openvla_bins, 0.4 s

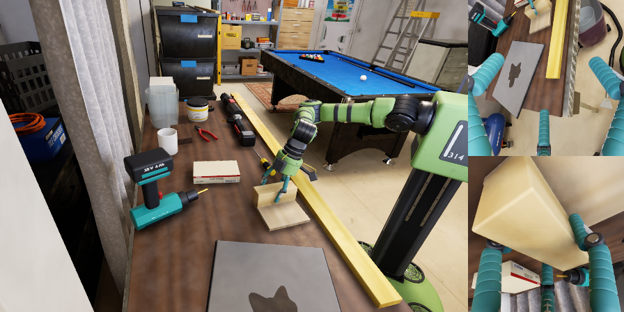R 126 121 856, -36 85 37, 32 49 -81, 63. L 551 123 428, -66 8 74, 74 -11 67, 102. Camera 581, 5 -85 -52

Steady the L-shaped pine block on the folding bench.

128 129 128 129 128 129 211 128 128 128 128 128 128 255
